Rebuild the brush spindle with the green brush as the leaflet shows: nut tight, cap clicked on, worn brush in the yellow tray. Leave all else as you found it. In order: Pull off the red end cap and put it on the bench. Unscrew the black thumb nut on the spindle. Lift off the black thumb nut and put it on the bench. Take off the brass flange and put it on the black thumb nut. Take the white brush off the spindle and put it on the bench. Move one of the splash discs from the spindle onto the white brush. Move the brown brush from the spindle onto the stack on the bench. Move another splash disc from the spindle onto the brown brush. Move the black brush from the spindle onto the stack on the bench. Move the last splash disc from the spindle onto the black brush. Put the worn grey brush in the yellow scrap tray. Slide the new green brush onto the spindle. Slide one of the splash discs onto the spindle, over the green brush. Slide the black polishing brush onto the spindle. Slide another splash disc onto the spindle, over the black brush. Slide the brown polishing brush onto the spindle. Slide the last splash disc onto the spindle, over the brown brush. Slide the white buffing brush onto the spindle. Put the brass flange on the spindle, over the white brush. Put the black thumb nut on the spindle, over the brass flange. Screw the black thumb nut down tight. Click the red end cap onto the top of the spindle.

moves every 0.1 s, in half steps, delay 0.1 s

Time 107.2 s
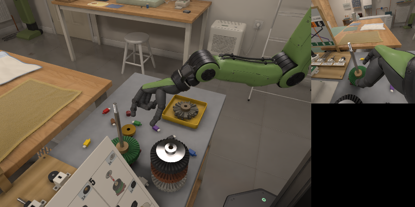C539 R500601360463576447417499556035t515512624i515581625m506544574r490540566e609580390

R573504420496484505500
R561512430496486505500
R545518446497490503500
R527522467
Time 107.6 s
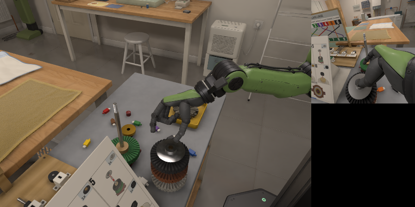C539 R512602347466574442412497548035t515512624i515581625m506543574r490540566e620581380

R510524484497498501500
R502518494
hold
hold
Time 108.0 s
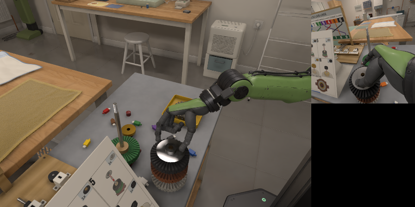C539 R514606344466573441412497547035t515512624i515581625m506544574r490540566e625580376

hold
hold
R499502497508494496500t500505500i500496500
R497506497515488493500i500495500
R499510497515488493500t500505500i500495500
